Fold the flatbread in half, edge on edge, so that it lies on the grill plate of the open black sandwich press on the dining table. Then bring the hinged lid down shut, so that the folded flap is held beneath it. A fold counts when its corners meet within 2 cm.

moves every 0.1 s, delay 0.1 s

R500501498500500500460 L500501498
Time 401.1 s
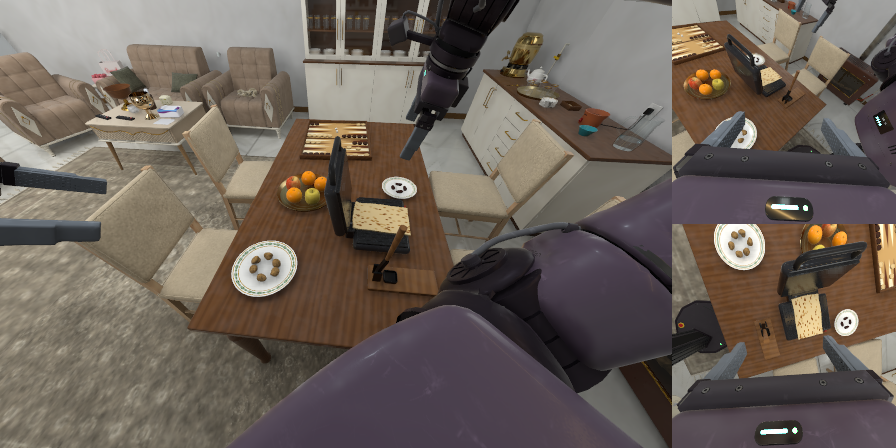C548 R538554361485596524526480594110e594501284 L429547304572555542557487419110e379537200

R507507503499504503460
R518515510497510507460
R526521514496514510460
R528523516496515511460e515519502 L503500500
R527523516496515511460e510512497
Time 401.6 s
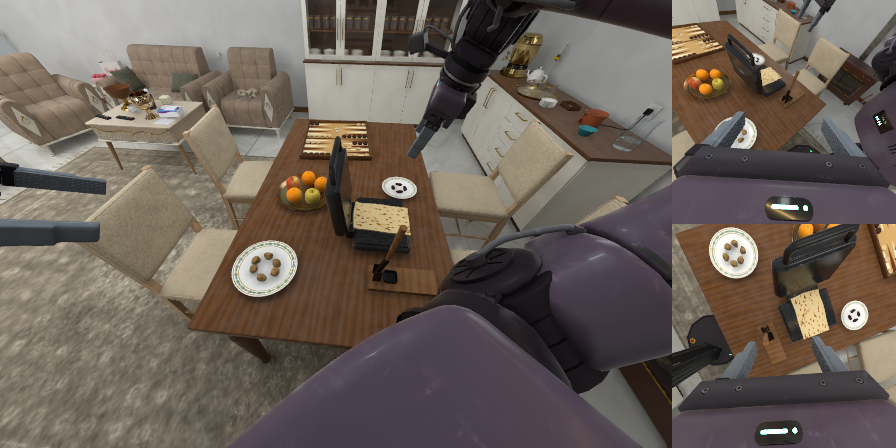C548 R546561366478595523543488590072e599507285 L429547304572555542557486419110e379537200

R526522515497515510466e508511497
R525522514497515510500e509515500
R524522514496515510500
R524523515496515511500
R524523516496515511500
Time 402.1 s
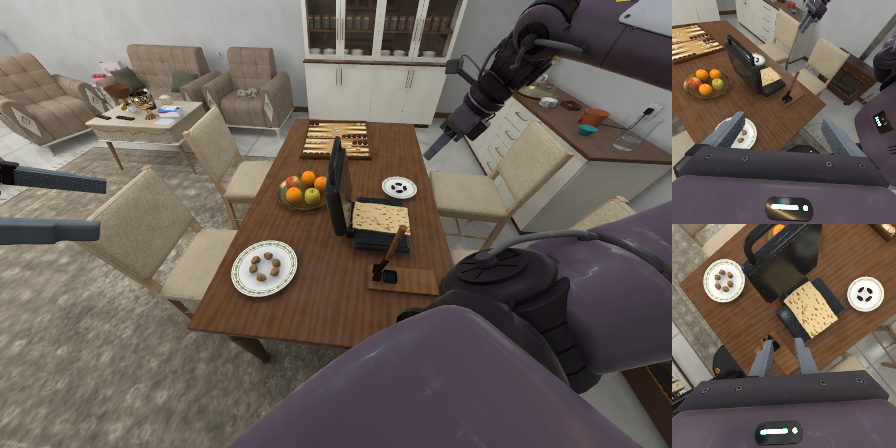C548 R560573375465591524567506574031e605516284 L429547304572555542557486419110e379537200

R523523516496515510500
R522523516497515510500 L500501498
R520524516497515510500
R519524516496515510500
R519525516496515510500
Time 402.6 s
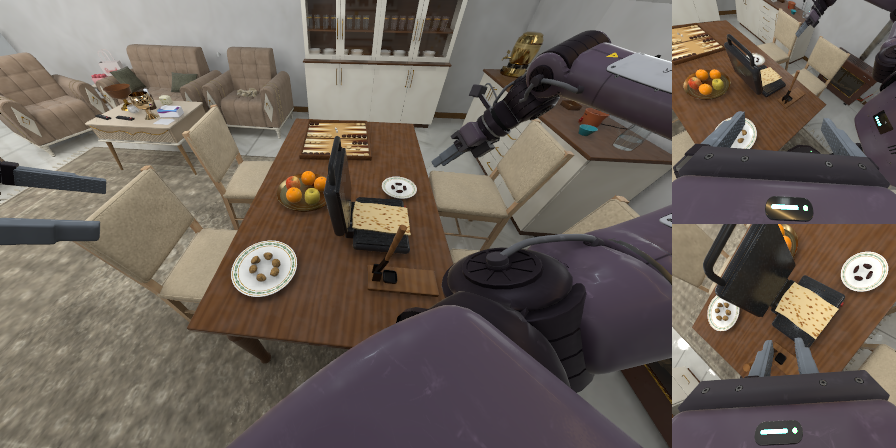C548 R574587386454583530583529548031e610528288 L429547304572555542557486419110e379537200

R518526517497515511500
R516526517497515511500
R516526517496515510500
R515526517496514510500
R515527518497515510500
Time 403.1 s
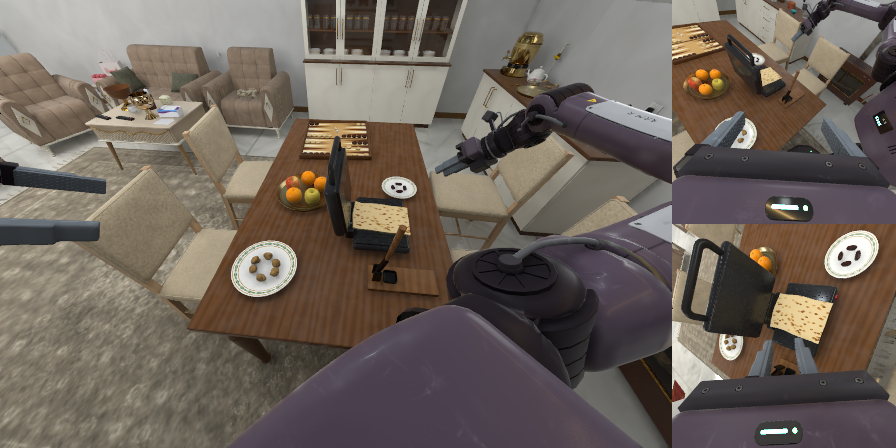C548 R583602396446576538584549522031e611538292 L429547304572555542557486419110e379537200

R515527518497515510500
R515526517496515511500
R515527517496515511500
R515527518497515510500
R511519513498511507500
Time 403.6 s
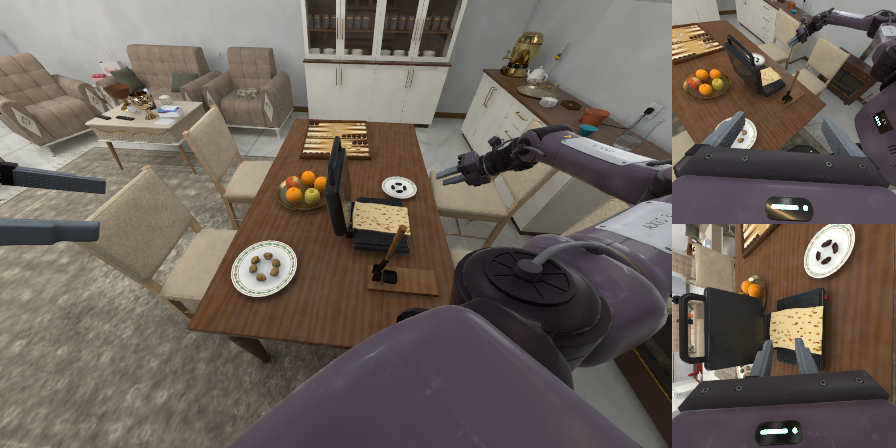C548 R592617407444567548575566494031e610548299 L429547304572555542558486419110e379537200

R505508504499505503500
hold
hold
hold
R500500499
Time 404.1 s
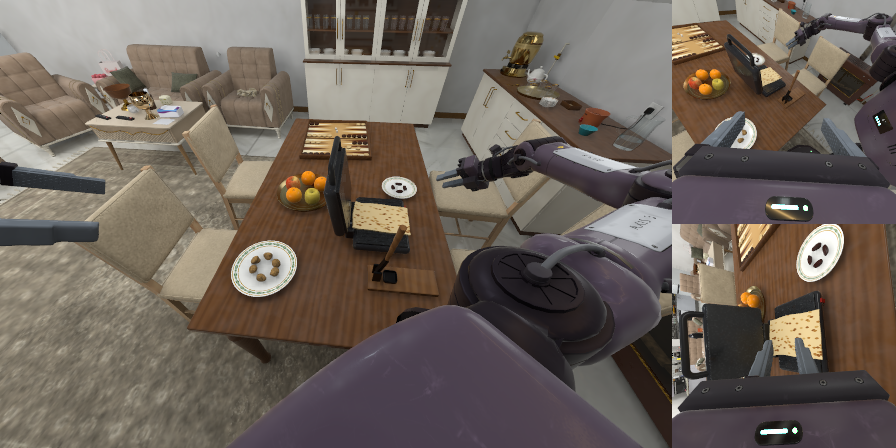C548 R593619408444566550572568490031e610549300 L429547304572555542557487419110e379537200

hold
R500501498
R500501498
hold
hold
hold
